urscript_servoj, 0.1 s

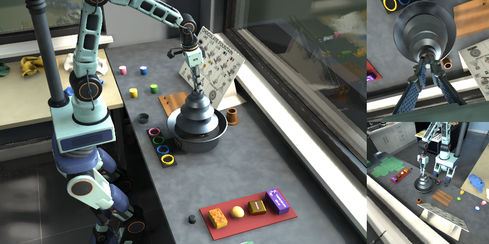R joints -4 8 -9 115 2 47 -3, 478 -35 1062, 18 -1 -98, 7 100 0, 11. Torso joints 372. Base. Camera -76 -1336 1971, 28 74 -62, 94 -35 0
servoj([-0.0613, 0.1467, -0.1549, 2.0003, 0.0419, 0.8136, -0.0458])
rq_move(234)
set_torso([0.372])
set_base([0.000, 0.000, 0.0000])

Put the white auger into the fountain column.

rq_move(160)
set_base([0.000, 0.000, 0.0005])
